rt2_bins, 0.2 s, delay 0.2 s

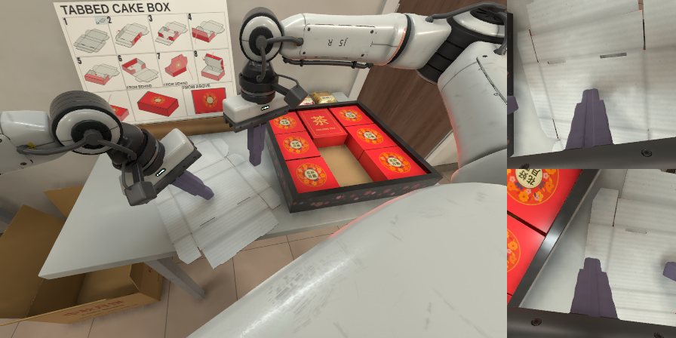R 419 -220 61, -1 3 -100, -5 100 3, 0. L 411 -82 30, 2 -42 -91, -4 91 -42, 0. Base. Head -32 48. Camera 137 -42 396, 57 -35 -74, -53 -85 0

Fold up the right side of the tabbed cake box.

0 128 128 120 126 128 128 255 128 131 122 128 128 128 255 128 128 128 128 128
